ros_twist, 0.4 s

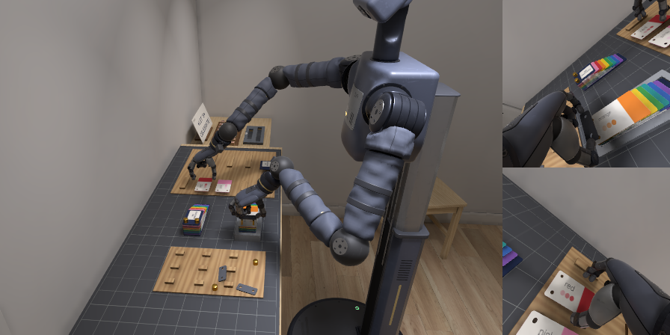R 627 -253 56, 0 0 -100, 100 -4 0, 67, tips 15 5 125, 24 88 126, 6 88 125, -10 40 66, -21 39 59. L 432 73 89, 0 0 -100, -100 3 0, 32, tips 15 -14 111, 15 -79 111, 6 -43 68, -10 -41 60, -22 -41 54. Base. Camera 390 1066 802, 3 -88 -47, -100 -3 0

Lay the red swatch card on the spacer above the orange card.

right_twist: {linear: {x: 0.001, y: -0.001, z: -0.014}, angular: {x: 0.00, y: 0.00, z: 0.00}}
right_gripper: {position: 0.067}
right_thumb: {thumb_x: 0.000, thumb_y: 0.000, thumb_z: 0.000}
right_index: {index_x: 0.000, index_y: 0.000, index_z: 0.000}
right_middle: {middle_x: 0.000, middle_y: 0.000, middle_z: 0.000}
right_ring: {ring_x: 0.000, ring_y: 0.000, ring_z: 0.000}
right_little: {little_x: 0.000, little_y: 0.000, little_z: 0.000}
left_twist: {linear: {x: 0.000, y: -0.001, z: -0.003}, angular: {x: 0.00, y: 0.00, z: 0.00}}
left_gripper: {position: 0.029}
left_thumb: {thumb_x: 0.000, thumb_y: 0.000, thumb_z: 0.000}
left_index: {index_x: 0.000, index_y: 0.000, index_z: 0.000}
left_middle: {middle_x: 0.000, middle_y: 0.000, middle_z: 0.000}
left_ring: {ring_x: 0.000, ring_y: 0.000, ring_z: 0.000}
left_little: {little_x: 0.000, little_y: 0.000, little_z: 0.000}
cmd_vel: {linear: {x: 0.000, y: 0.000}, angular: {z: 0.000}}
